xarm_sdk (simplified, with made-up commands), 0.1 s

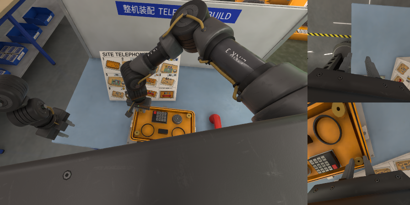R 405 10 897, 0 0 -100, 38 92 0, 27. L 330 341 972, 0 0 -100, 90 -44 0, 40. Base. Camera 112 -10 1560, 44 -8 -89, -17 -99 0
right.set_servo_cartesian([404.8, 10.1, 897.1, 179.9, 0.2, 157.6])
right.set_gripper_position(207)
left.set_servo_cartesian([329.7, 341.0, 971.6, -179.8, 0.2, 63.8])
left.set_gripper_position(312)
base.move(0.0, 0.0, 0.0)

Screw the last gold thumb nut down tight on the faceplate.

right.set_servo_cartesian([405.0, 9.9, 897.0, 180.0, 0.2, 127.0])
right.set_gripper_position(140)
left.set_servo_cartesian([329.8, 340.5, 971.7, -179.8, 0.2, 63.8])
